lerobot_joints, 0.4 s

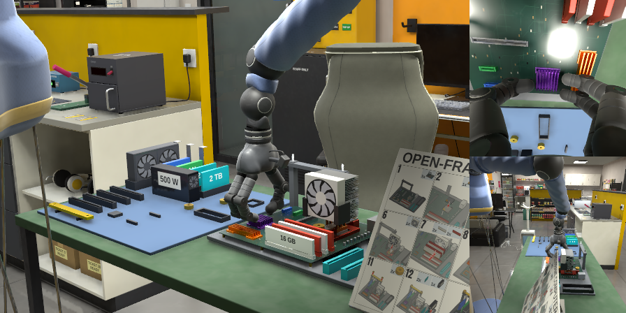R joints 83 66 -118 115 -59 -16 -18, 550 -440 47, -1 1 -100, -89 45 1, 45, tips 0 -35 159, 15 33 160, -15 33 161. Torso joints 919. Base. Camera -961 -948 577, 91 34 -24, 34 -94 -4
{"j1.pos": 83.2, "j2.pos": 65.8, "j3.pos": -118.3, "j4.pos": 114.7, "j5.pos": -58.9, "j6.pos": -15.9, "j7.pos": -18.2, "grip.pos": 30, "thumb_x.pos": 0.0, "thumb_y.pos": -34.8, "thumb_z.pos": 159.1, "index_x.pos": 15.2, "index_y.pos": 32.6, "index_z.pos": 160.2, "middle_x.pos": -15.2, "middle_y.pos": 33.0, "middle_z.pos": 160.6, "t1.pos": 918.8, "forward.pos": 0.0, "left.pos": 0.0, "turn_left.pos": 0.0}

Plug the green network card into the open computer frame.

{"j1.pos": 87.2, "j2.pos": 64.0, "j3.pos": -117.1, "j4.pos": 116.8, "j5.pos": -63.5, "j6.pos": -13.6, "j7.pos": -7.1, "grip.pos": 29, "thumb_x.pos": 0.0, "thumb_y.pos": -33.5, "thumb_z.pos": 159.1, "index_x.pos": 15.2, "index_y.pos": 30.9, "index_z.pos": 160.1, "middle_x.pos": -15.2, "middle_y.pos": 30.4, "middle_z.pos": 160.6, "t1.pos": 918.7, "forward.pos": 0.1, "left.pos": 0.0, "turn_left.pos": 0.0}
